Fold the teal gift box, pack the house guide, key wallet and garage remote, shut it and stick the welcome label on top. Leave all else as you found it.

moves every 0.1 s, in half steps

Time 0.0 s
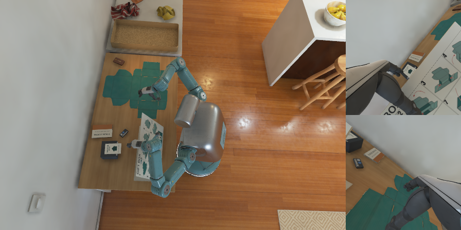C566 R478838436500600500402500522096t515488623i521606624m504606625e533812494 L472820335500600500598500478096t515512623i521394624m504394625e509818274

hold
R500498500 L500498500
R502490499e497500499 L502490499e497496503
R502482499e495498498 L504482499e493492505
R502474499e497490497 L504476499e496484506
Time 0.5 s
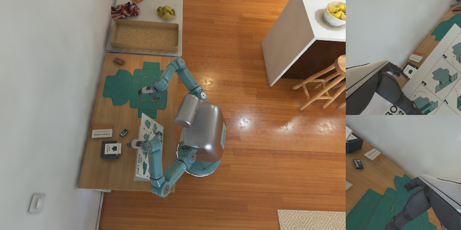C566 R478836436500600500402500522096t515488623i521606624m504606625e532812493 L472818334500600500598500478096t515512623i521394624m504394625e508817275

R502468499501500502500e502482495 L503470501501500502500e500476504
R502464499e504476494 L502462499e502470506
R502456499e505472492 L502456499e503464507
R502450499e505468490 L502450499e502460510
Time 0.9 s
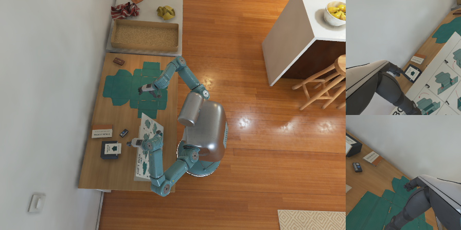C566 R479828435499600500402499522096t515488623i521606624m504606625e533807492 L473810334499600500598501478096t515512623i521394624m504394625e508811276

R500446500e507464489 L500446500e502456512
R502450499e509462490 L500450500e507456508
R502458499e510466492 L500458500e508460505
R500464500e509470495 L500464500e508464504
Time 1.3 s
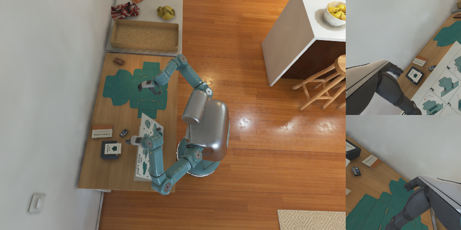C566 R479817435499600500402499522096t515488623i521606624m504606625e535799489 L473799334499600500598501478096t515512623i521394624m504394625e510801278

R498458501e510466492 L500458500e508462504
R500454500e512462491 L502454499e508458505
R502458499e510464492 L500458500e510460503
R500460500e510464492 L498460501e510460503
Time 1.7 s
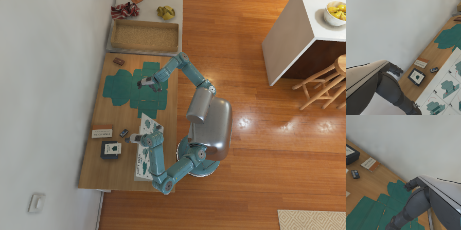C566 R480808435499600500402499522096t515488623i521606624m504606625e537791487 L473790334499600500598501478096t515512623i521394624m504394625e511793279

R498456501e512462491 L500456500e510460503
R500458500e510464492 L502458499e508460505
R500462500e508466493 L500460500e506464504
R500462500e510464492 L498462501e508462504
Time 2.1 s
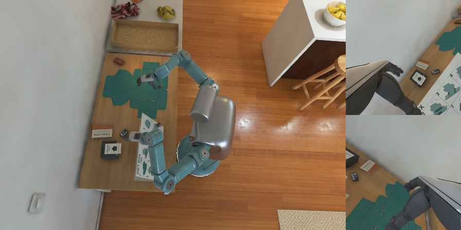C566 R479799435499600500402499522096t515488623i521606624m504606625e539784486 L473781334499600500598501478096t515512623i521394624m504394625e513784280

R500456500e510462492 L500458500e508460504
R500454500e509462490 L500454500e508458505
R500460500e508464493 L500460500e508460504
R498462501e508464493 L498462501e508460504
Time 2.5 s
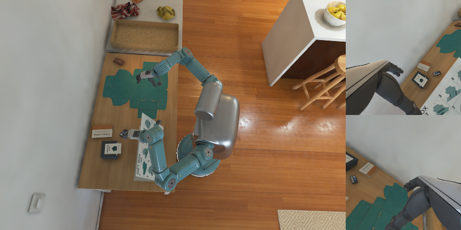C566 R479790435499600500402499522096t515488623i521606624m504606625e541775484 L473772334500600500598501478096t515512623i521394624m504394625e515775281

R498456501e510460492 L498456501e508458505
R500458500e507464491 L500458500e507460506
R500460500e507466491 L500460500e508460504
R500462500e508464493 L498462501e508460504
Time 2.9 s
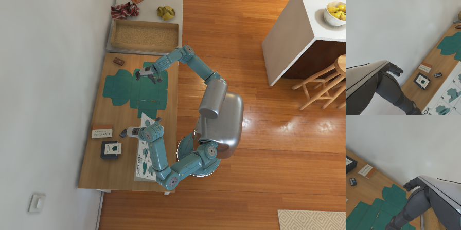C566 R479781436499600500402499522096t515488623i521606624m504606625e542767482 L473763334499600500598501478096t515512623i521394624m504394625e516767282

R500460500e507464491 L500460500e505462507
R498462501e505468492 L500462500e505464507
R498464501e504470492 L498464501e504466505
R500462500e505466492 L498462501e505462507
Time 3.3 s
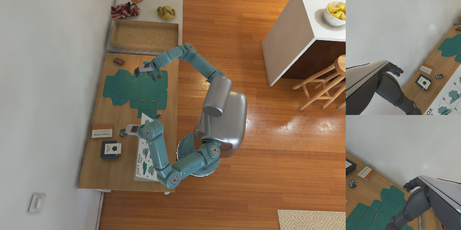C566 R479773436499600500402499522096t515488623i521606624m504606625e544760480 L473755334499600500598501478096t515512623i521394624m504394625e518759283

R500466500e506468493 L500466500e504466505
R500466500e504470492 L500466500e504468505
R498466501e504470492 L498464501e502466506
R498460501e503466490 L498460501e503462507
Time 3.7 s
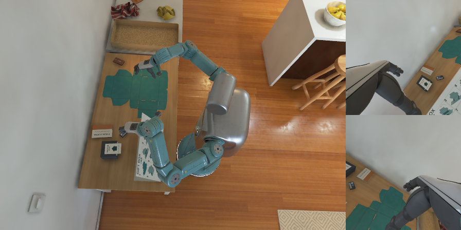C566 R479765436499600500402499522096t515488623i521606624m504606625e545753478 L472747334499600500598501478096t515512623i521394624m504394625e518752284

R500460500e503466490 L500460500e503462507
R500462500e503470490 L500462500e501464508
R497466499e501472491 L498466501499500498500e501468508
R497470499499500498500e502472493 L498470501e502470506
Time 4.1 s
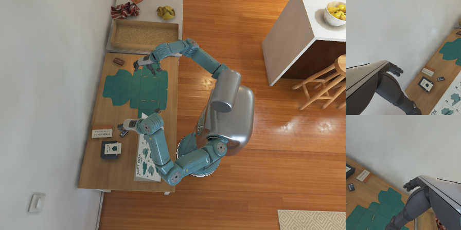C566 R479757436499600500402499522096t515488623i521606624m504606625e545747476 L472739335500600500598500478096t515512623i521394624m504394625e519744286

R500476500e500478496 L498478501e501476502
R498484501e499490496 L498484501e498486505
R498492501e496500495 L498490501e498494505
Re497506497 Le499502503
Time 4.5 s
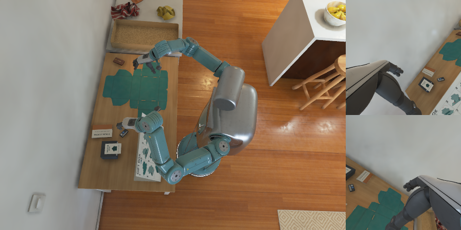C566 R478753436500600500402500522096t515488623i521606624m504606625e545744475 L472735335500600500598500478096t515512623i521394624m504394625e519741287

hold
L502498499
R502498499 L502498499
hold
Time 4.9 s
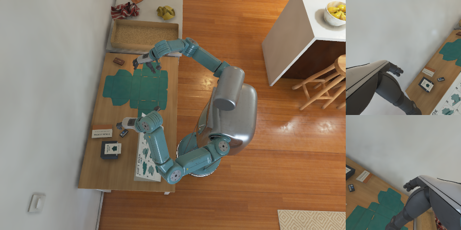C566 R478753436500600500402500522096t515488623i521606624m504606625e545744475 L472735335500600500598500478096t515512623i521394624m504394625e519741287

hold
Li498500500m500512501
Li496500500m500543488
Li495500500m501558464
Lm502542455
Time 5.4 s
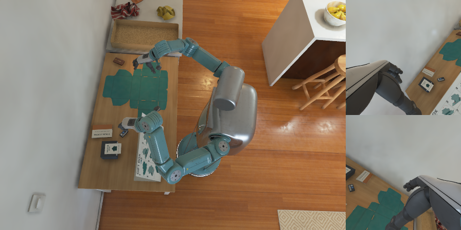C566 R478753436500600500402500522096t515488623i521606624m504606625e545744475 L472735335500600500598500478081t515512623i517394624m504438611e519741287

Li498500500m502518467
Lm501504486
Lm500502493
Lm500501495
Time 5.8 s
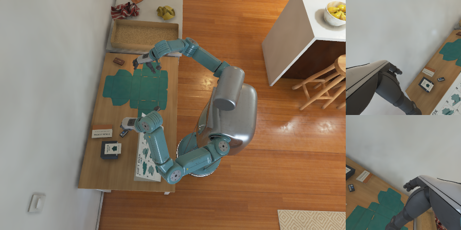C566 R478753436500600500402500522096t515488623i521606624m504606625e545744475 L472735335500600500598500478072t515512623i516395624m506456578e519741287

Rm500499500 Lm500500497
Ri498500500m500488501
Ri496500500m500457488
Ri495500500m501443464
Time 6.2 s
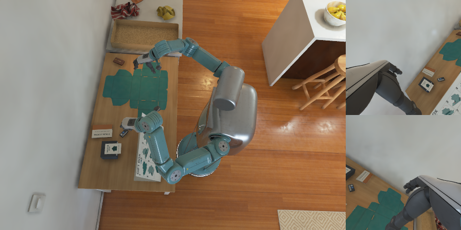C566 R478753436500600500402500522093t515488623i519605624m504587624e545744475 L472735335500600500598500478072t515512623i515394624m506456575e519741287

Rm502458455
Ri498500500m502482467
hold
Rm500498493
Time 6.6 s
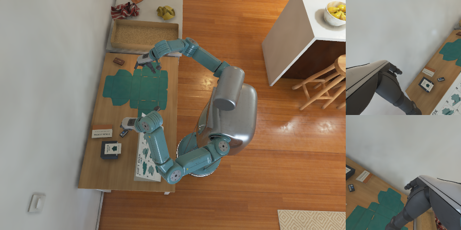C566 R478753436500600500402500522072t515488623i516605624m506544579e545744475 L472735335500600500598500478072t515512623i515394624m506456575e519741287

Rm500499495
Rm500500497 B500498501
B501493503
B502485506
